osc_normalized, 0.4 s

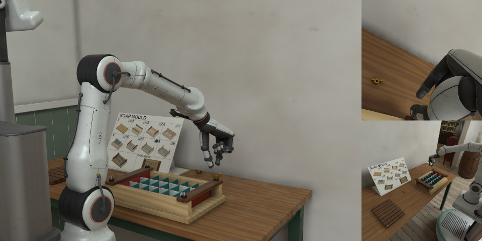R 669 -65 149, 4 -2 -100, 96 -27 5, 4, tips 22 47 177, 22 85 178, 8 61 105, -14 57 94, -31 55 84. Base. Camera -652 -774 558, 83 54 -16, 54 -84 -2

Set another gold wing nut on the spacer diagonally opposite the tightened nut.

[0.401, 0.305, -0.263, -0.014, -0.043, 0.421, 0.94, -0.001, 0.010, -0.001, 0.000, 0.000, 0.000, 0.000, 0.000, 0.000, 0.000, 0.000, 0.000, 0.000, 0.000, 0.000, 0.000, 0.000, 0.000]
